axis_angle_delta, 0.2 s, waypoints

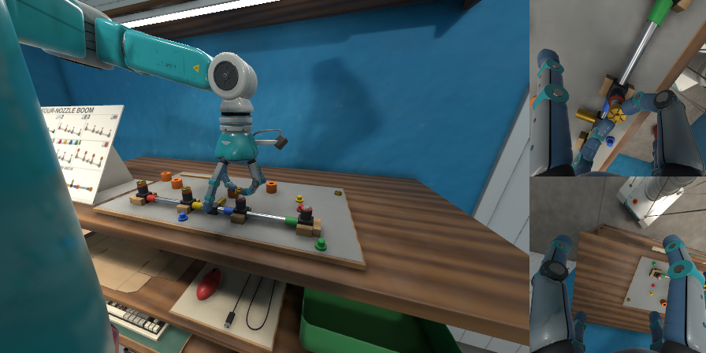R 418 -21 360, 0 0 -100, 0 100 0, 126, tips 0 -73 123, 72 0 123, 0 72 123, -72 0 123. L 335 357 79, 0 1 -100, 18 -98 -1, 16, tips 0 15 111, 85 0 118, 0 -14 111, -80 0 120. Base. Head 47 19. Camera 141 68 235, 64 69 -33, 73 -68 0

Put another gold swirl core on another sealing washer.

right position: 0.0 0.0 0.0
left position: 0.1 0.0 -0.5; gripper: 0.1; thumb: 0.0 -0.3 -0.2; index: 0.2 0.0 -0.1; middle: 0.0 0.6 -0.3; ring: 0.0 0.0 0.0
base: 0.0 0.0 0.0
